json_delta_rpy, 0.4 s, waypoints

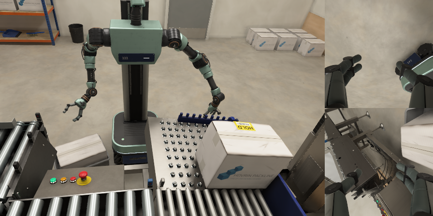R 136 -486 520, 66 -63 -41, 4 58 -82, 79, tips 0 -48 146, 12 48 147, -12 48 147. L 81 603 414, -23 -10 -97, 48 -88 -2, 79, tips 0 49 145, 12 -47 147, -12 -47 147. Camera 1452 -63 1613, -77 15 -62, 14 99 7

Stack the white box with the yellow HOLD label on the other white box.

{"right": {"position": {"x": 27.5, "y": 16.9, "z": 9.5}, "rotation": {"roll": 16.4, "pitch": -11.8, "yaw": -17.2}, "grip": 0.63, "thumb": {"thumb_x": 0.0, "thumb_y": 0.1, "thumb_z": -0.1}, "index": {"index_x": 0.0, "index_y": 0.4, "index_z": 0.0}, "middle": {"middle_x": 0.0, "middle_y": 0.4, "middle_z": 0.0}}, "left": {"position": {"x": 28.1, "y": 15.4, "z": 34.0}, "rotation": {"roll": -3.0, "pitch": 2.2, "yaw": 2.2}, "thumb": {"thumb_x": 0.0, "thumb_y": 0.1, "thumb_z": -0.1}, "index": {"index_x": 0.0, "index_y": -0.1, "index_z": 0.0}, "middle": {"middle_x": 0.0, "middle_y": 0.1, "middle_z": 0.0}}}
